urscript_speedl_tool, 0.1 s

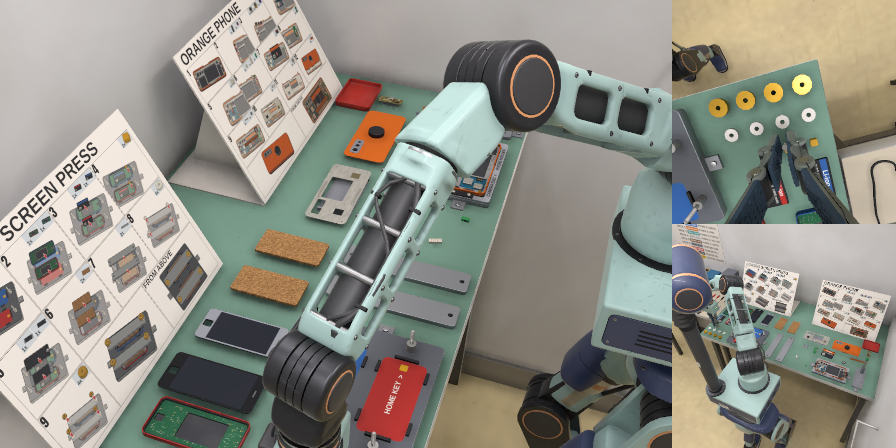R -15 891 508, -1 100 1, -34 0 -94, 9. Base. Camera 933, 1 64 76, 100 -2 0

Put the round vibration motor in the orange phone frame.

speedl(in_tool([0.001, -0.180, -0.167, 0.00, 0.00, 0.00]), a=5)
rq_move(241)
set_base([0.000, 0.000, 0.00])
